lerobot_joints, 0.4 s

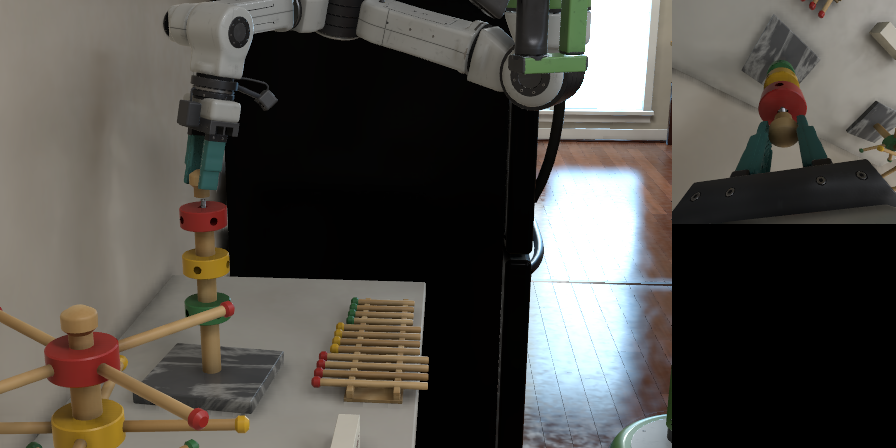R joints 45 105 -94 85 -78 76 -163, 890 23 336, 19 8 -98, -39 92 0, 34. Torso joints 452. Base. Camera 1017 1441 671, -22 -93 -28, -97 23 -1
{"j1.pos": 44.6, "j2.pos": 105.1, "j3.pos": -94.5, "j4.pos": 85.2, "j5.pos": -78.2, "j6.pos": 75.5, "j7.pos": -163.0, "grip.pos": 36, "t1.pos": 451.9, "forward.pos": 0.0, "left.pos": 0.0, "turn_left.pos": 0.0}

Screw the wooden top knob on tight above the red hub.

{"j1.pos": 44.6, "j2.pos": 104.3, "j3.pos": -95.2, "j4.pos": 85.6, "j5.pos": -79.0, "j6.pos": 74.7, "j7.pos": -162.5, "grip.pos": 0, "t1.pos": 452.0, "forward.pos": -0.2, "left.pos": 0.0, "turn_left.pos": 0.0}
